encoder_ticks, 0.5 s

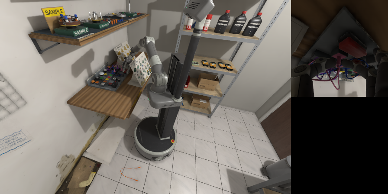R joints 84 53 10 73 -127 -69 -2, 357 -632 925, 58 11 -80, -23 97 -3, 13, tips 0 -20 160, 30 98 175, 0 16 161, -30 98 175. Torso joints 753. Base. Camera 379 812 1689, -18 -72 -67, -98 20 5
3007,2651,2160,2875,603,1260,2023,13,0,-20,160,30,98,175,0,16,161,-30,98,175,753,0,0,2048

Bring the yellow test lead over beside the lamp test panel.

2884,2521,2053,2967,476,1414,2018,18,0,-22,158,30,124,158,0,19,160,-30,124,158,753,0,0,2048
